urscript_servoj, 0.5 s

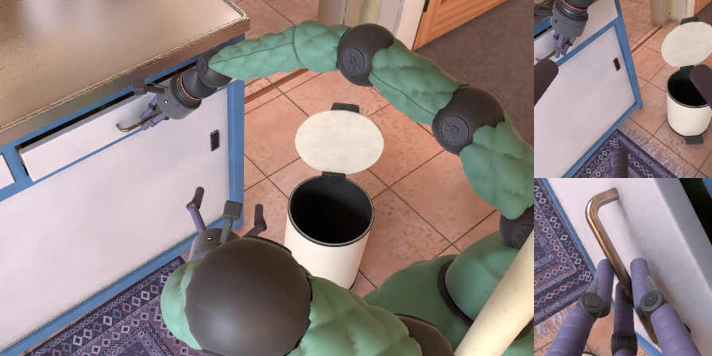R joints -9 66 11 53 18 19 70, 802 84 756, 48 45 -75, 84 1 54, 16. L joints 31 -19 43 134 102 54 20, 400 158 926, 72 -64 -29, -59 -77 24, 102. Torso joints 107. Camera -82 487 1755, 47 -41 -78, -62 -78 3
servoj([-0.1570, 1.1537, 0.1961, 0.9272, 0.3194, 0.3355, 1.2147]) # right
rq_move(216) # right
servoj([0.5324, -0.3280, 0.7587, 2.3414, 1.7814, 0.9390, 0.3476]) # left
rq_move(0) # left
set_torso([0.107])

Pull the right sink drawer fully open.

servoj([-0.1873, 0.7737, 0.4919, 1.2782, 0.5684, 0.1661, 1.0257]) # right
rq_move(255) # right
servoj([0.5295, -0.3291, 0.7591, 2.3423, 1.7844, 0.9371, 0.3471]) # left
